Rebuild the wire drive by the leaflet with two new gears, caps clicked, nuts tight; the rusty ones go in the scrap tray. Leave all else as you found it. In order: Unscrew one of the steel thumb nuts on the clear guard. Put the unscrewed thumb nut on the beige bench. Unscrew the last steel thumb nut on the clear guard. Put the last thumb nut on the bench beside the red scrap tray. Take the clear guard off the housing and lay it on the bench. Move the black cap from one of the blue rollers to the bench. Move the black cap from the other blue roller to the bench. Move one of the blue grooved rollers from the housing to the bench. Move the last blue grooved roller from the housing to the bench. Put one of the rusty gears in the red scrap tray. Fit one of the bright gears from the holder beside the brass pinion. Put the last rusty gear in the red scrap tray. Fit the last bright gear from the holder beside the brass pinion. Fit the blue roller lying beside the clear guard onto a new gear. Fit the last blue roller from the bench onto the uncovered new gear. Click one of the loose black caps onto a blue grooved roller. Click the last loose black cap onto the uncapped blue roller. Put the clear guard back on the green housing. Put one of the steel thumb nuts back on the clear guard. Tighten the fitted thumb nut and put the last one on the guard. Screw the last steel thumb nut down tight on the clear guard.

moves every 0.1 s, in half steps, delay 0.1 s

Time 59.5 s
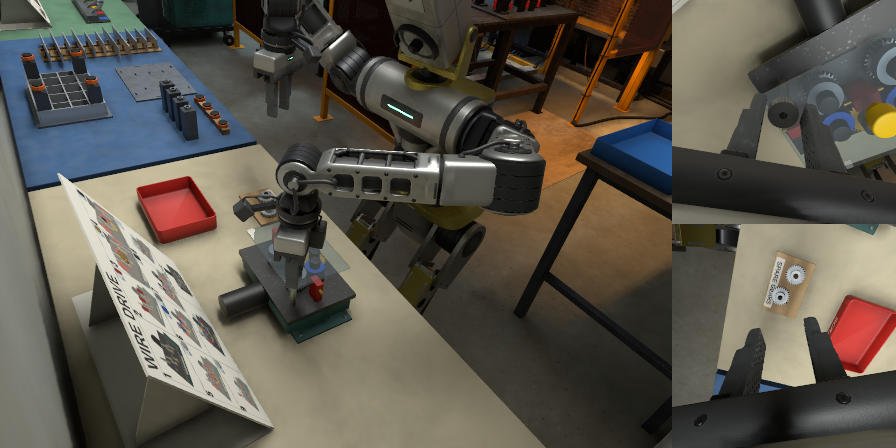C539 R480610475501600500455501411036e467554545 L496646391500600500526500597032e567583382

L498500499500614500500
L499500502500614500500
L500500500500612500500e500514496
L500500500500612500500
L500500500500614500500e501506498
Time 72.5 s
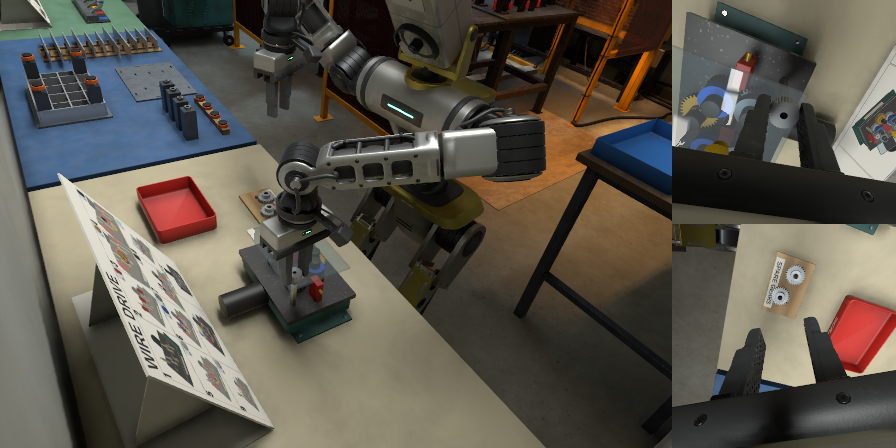C539 R480610474501600500455501411036e467554545 L496646391500600500424500435025e566574387

L500500500500500500500
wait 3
L500500500500548500510
L500502500500594500507
L499502502500612500500e501518491
L499500502500614500500
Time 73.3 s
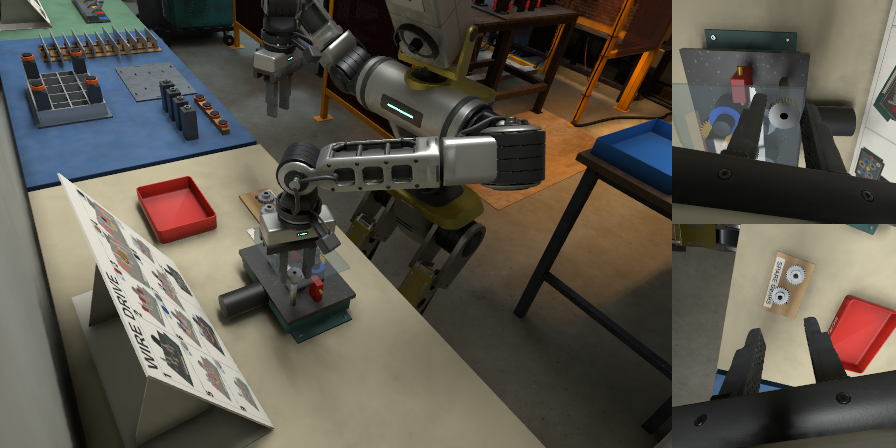C539 R480610474501600500455501411036e467554545 L496646391500600500404500473032e566576386

L500500500500614500500e502512494
L501500498500614500500
L500500500500614500500
L500500500501614498500
L500500500500612500500e500512496
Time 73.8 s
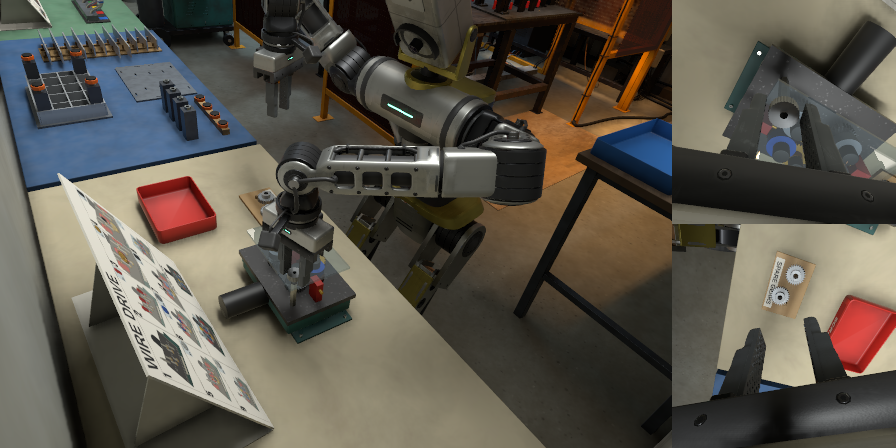C539 R480610474501600500455501411036e467554545 L496646391500600500429500570032e567580384

L498500499502612501500
L500500500500614500500
L500502500500614500500e500512496
L500500500500614500500
L500500500500612500500
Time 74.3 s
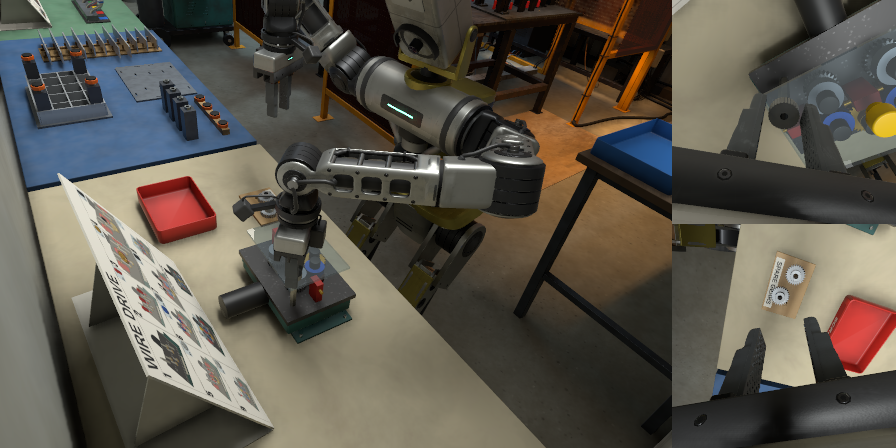C539 R480610474501600500455501411036e467554545 L496646391500600500525500597032e567584382

L500500500500612500500e499510497
L500500500500614500500
L500500500500614500500
L500500500500614500500e499510497
L500500500500612500500
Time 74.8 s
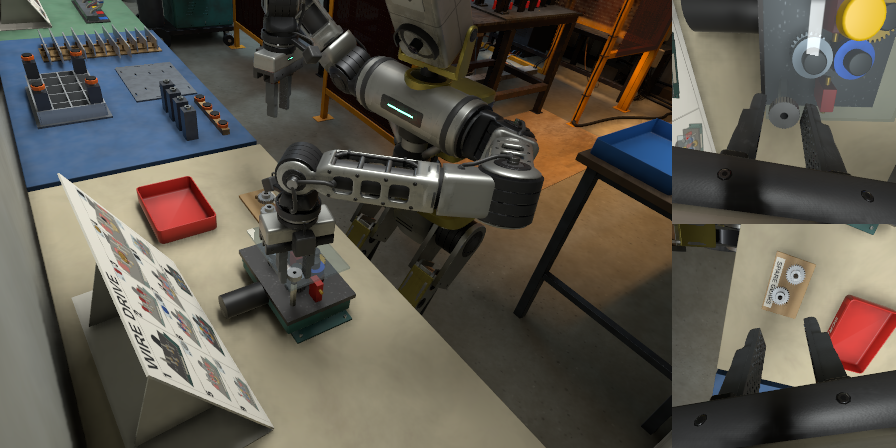C539 R480610474501600500455501411036e467554545 L496646391500600500596500526032e567588381

L500500500500612500500e501506498
L500502500500614500500
L500500500502614501500
L500500500502614501500e501506498
L500500500500598500488
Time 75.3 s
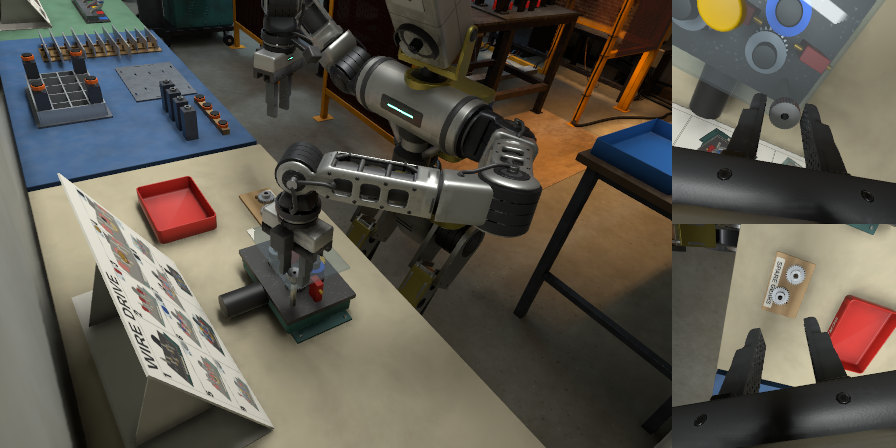C539 R480610474501600500455501411036e467554545 L496646391500600501571500430032e567591380

L500500500500520500500
L500500500500436500500
L500500500500394500500e501486503
L500500500498386499500
L500500500498386499494
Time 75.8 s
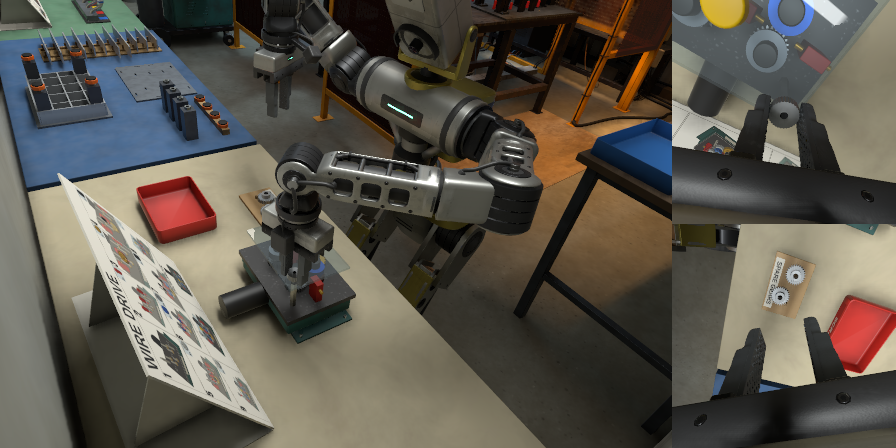C539 R480610474501600500455501411036e467554545 L496646391500600500586500449025e567590381

L500500500500386500500
L500500500500386500500e501488503
L500500500500388500500
L500500500500388500500e498488503
L500500500500386500500
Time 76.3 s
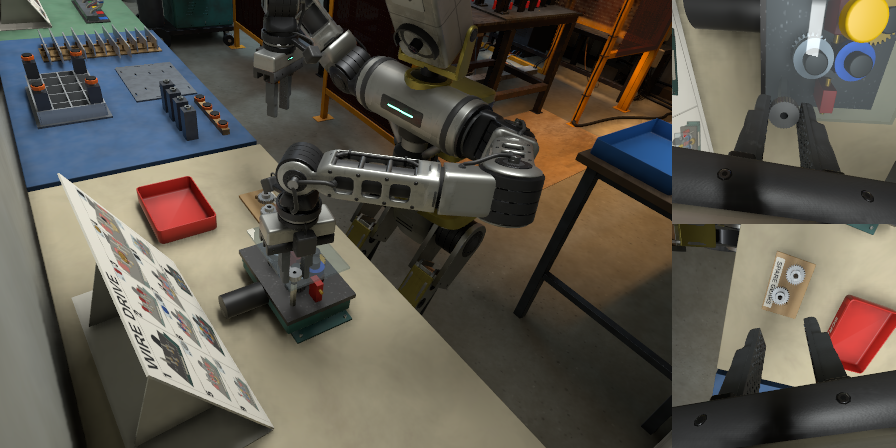C539 R480610474501600500455501411036e467554545 L496646391500600500588500548025e567587381

L500500500500386500500e497486505
L500500500500386500500
L500500500500386500500e497484505
L500500500501386498500
L500500500501386498500
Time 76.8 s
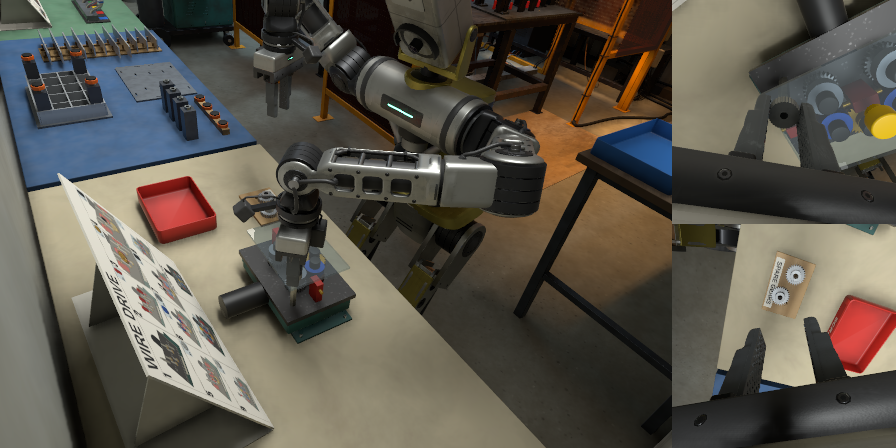C539 R480610474501600500455501411036e467554545 L496646391500600500501500600025e567584382

L500500500498388499500e497484508
L500500500498388499500
L500500500500386500500
L498500499500386500500e497482508
L500498500500386500500
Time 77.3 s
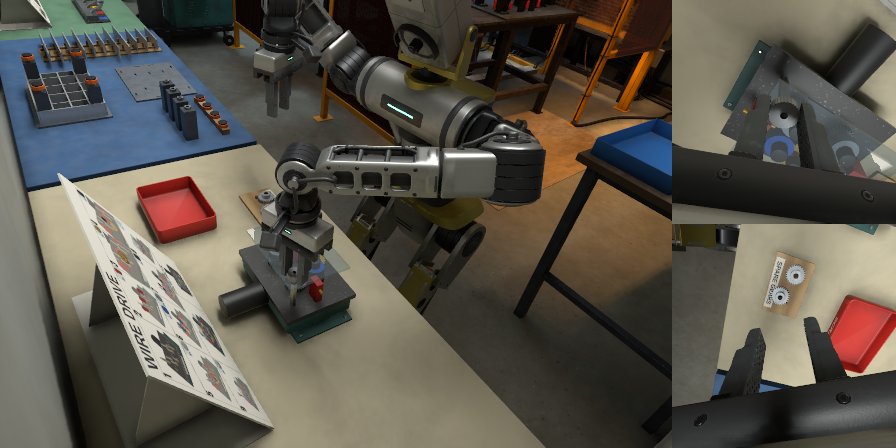C539 R480610474501600500455501411036e467554545 L496646391500600500414500551025e566581384

L500498500500386500500
L500498500500388500500e499480509
L500496500498388499500
L500496500498394499500
L500500500500432500500
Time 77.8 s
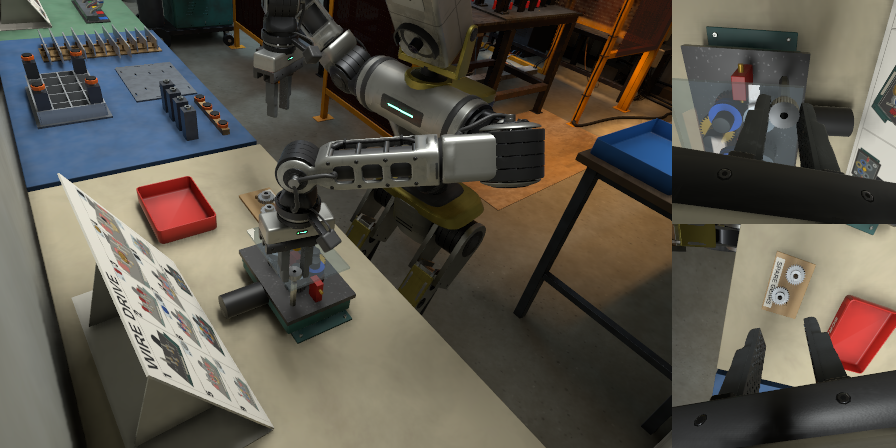C539 R480610474501600500455501411036e467554545 L496645391501600500412501452025e566575386

hold
hold
hold
R510512473 L502486501500500500500
R520524442 L506476499e508484505
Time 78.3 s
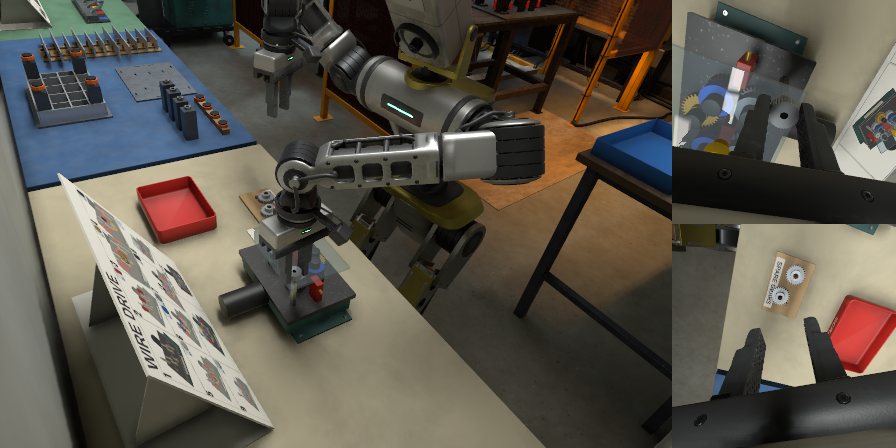C539 R480610474501600500455501411036e467554545 L496645391500600500424501435025e566574386

R529534421 L524474496
R532540413 L547482497
R533544412 L571500496
R533548412 L588520492
R532552413 L593536493
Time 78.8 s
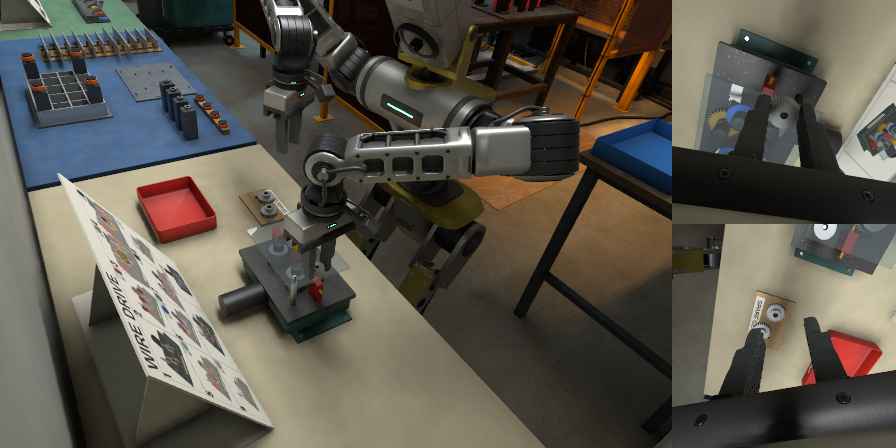C539 R488621453501600501455501411036e469552523 L507642390500600500424500435025e575571385

R531556418497500501500 L591542494e585536474
R526562426 L589548495e585552474
R522566440 L585552493e584558480
R514558464 L580556494e580564487
R504544486 L577560495e575566493
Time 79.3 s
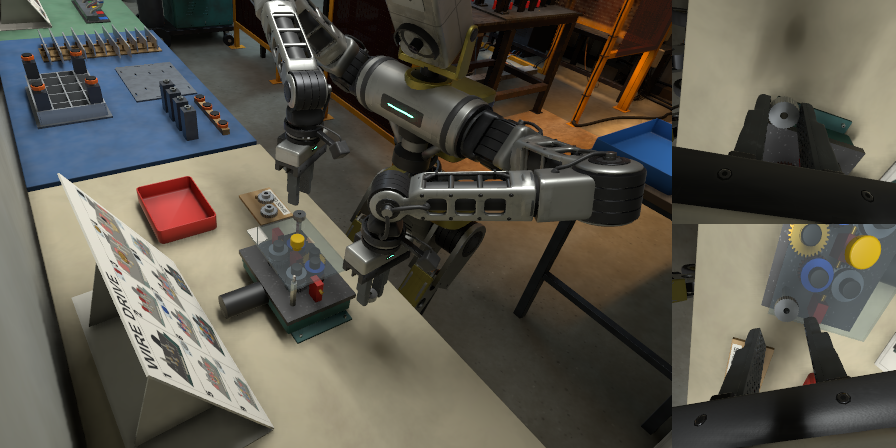C539 R495637434500600501455501411036e473557500 L531654388500600501424500435025e599581378

R499522497 L569566496e565564499
L554568497
L533556497
L514540500
L503522499
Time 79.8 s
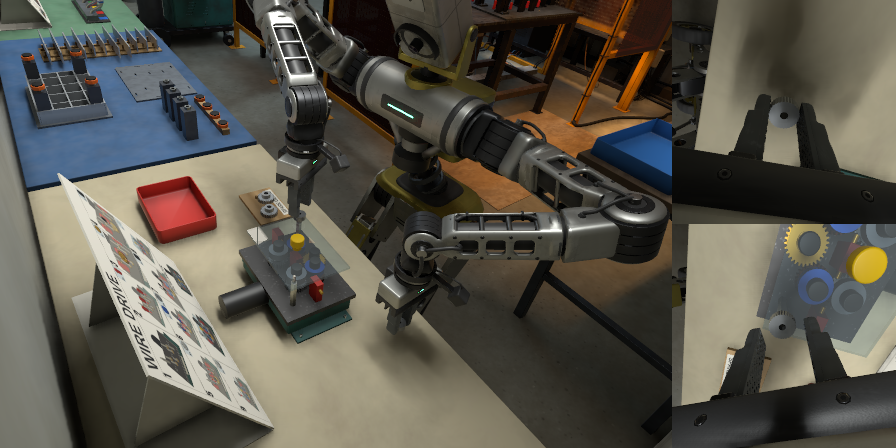C539 R495641433500600500455500411036e473560497 L545670387500600500424501435025e614596378

hold
hold
hold
R501510503
R501520503 L500500500
R502526501 L500506500
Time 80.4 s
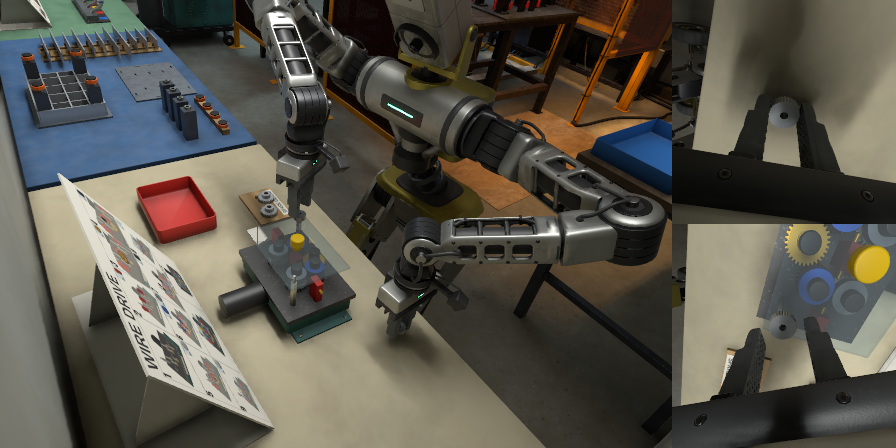C539 R495642433500600500455500411036e473560497 L545672387500600500424501435025e614596378

R502528501 L500514500
R500520500 L500512500e501514498
L500506500e503514499
R500502500 Le504508500
hold
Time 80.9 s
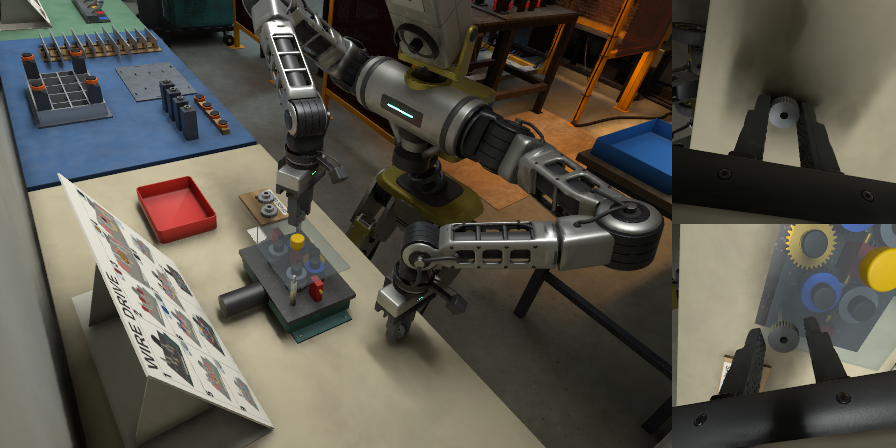C539 R495647433500600500455500411036e473562495 L545674387501600501424501435025e613599378

hold
R500498500500500500464 L499500502500500500511
hold
R500500500
hold
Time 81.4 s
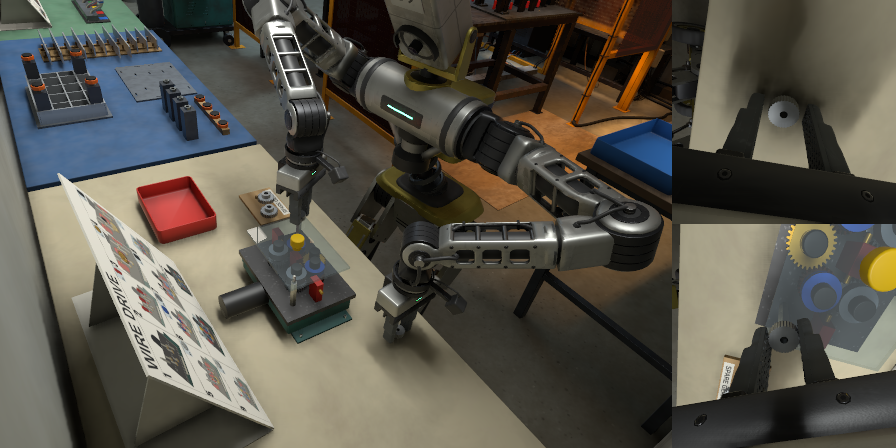C539 R495647433500600500455500411025e473562495 L545674387500600500424501435036e613599378

R500500500500494500500 L500496500
R500500500502454501500e492504497 L500474500
R500500500502410501500 L500448500
R500500500500390500500 L500424500
R500500500500388500500 L501408498
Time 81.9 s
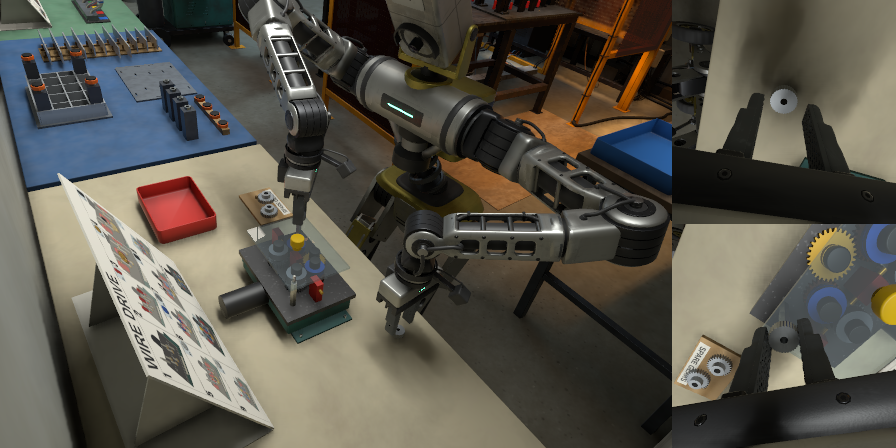C539 R495647433500600500497500400025e471564495 L545667387500600500424500435036e615597378

R500500500500388500500 L501398498
R500500500500386500500 L502400501
R500500500502386501500 L500410500
R500500500502388501500 L500426500
R500500500502388501500 L500456500
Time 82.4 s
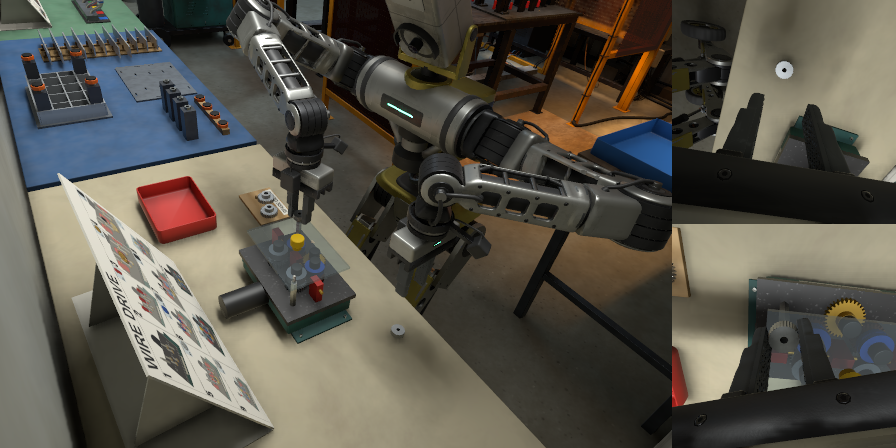C539 R495647433500600500585500447025e464572496 L545641387500600500424500435036e617592380

R501500498502386501500e491520499
R501500498502386501500
R501500498502386501500
R501500498500386500500
R501500498500386500500
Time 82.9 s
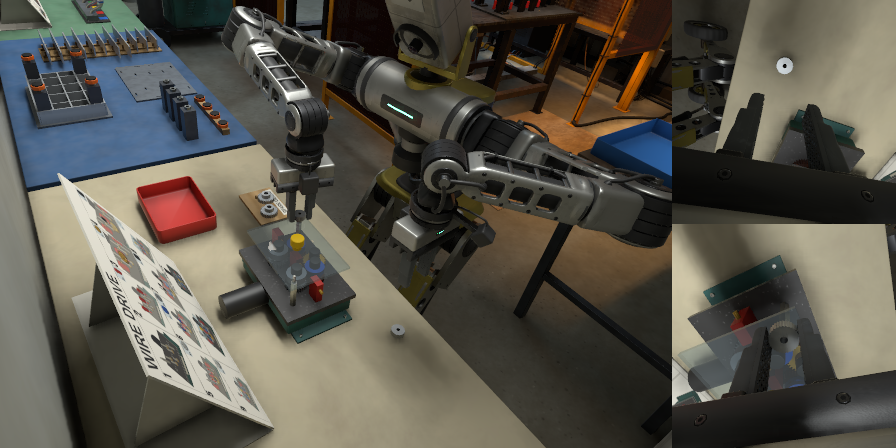C539 R495647433500600500588500547025e461578495 L545638387500600501424501435036e617590380

R501500498500388500500e494516498
R501500498500388500500
R501500498500386500500
R501500498502386501500
R501500498502386501500
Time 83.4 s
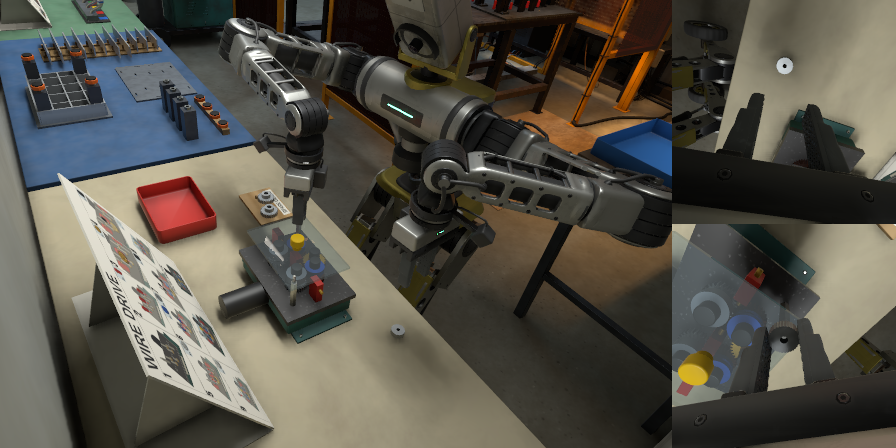C539 R495647433500600500504500600025e459584495 L545638387500600501424501435036e617590380

R501500498502386501500
R501500498503386499500e498510499
R501500498503386499500 Le502496501
R501500498502388501500
R501500498500394500500
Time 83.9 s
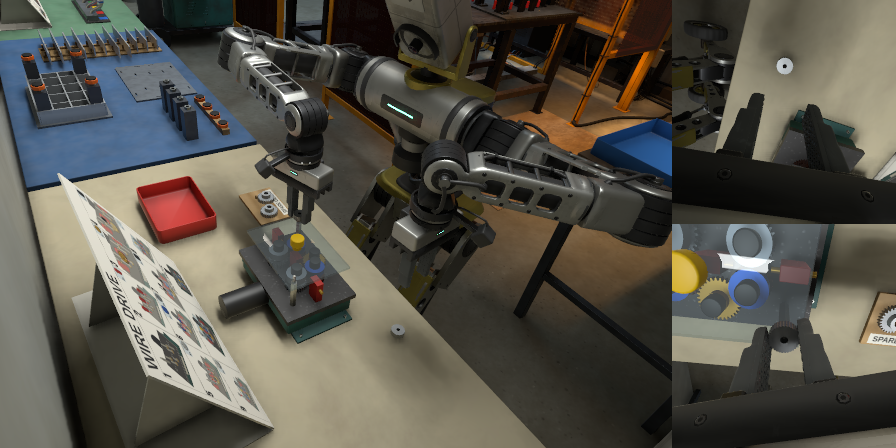C539 R495647433500600500415500553025e458588495 L545638387500600501424501435036e617590380

R501500498500432500500
hold
hold
hold
R501500498500546500510 L500500500500538500500
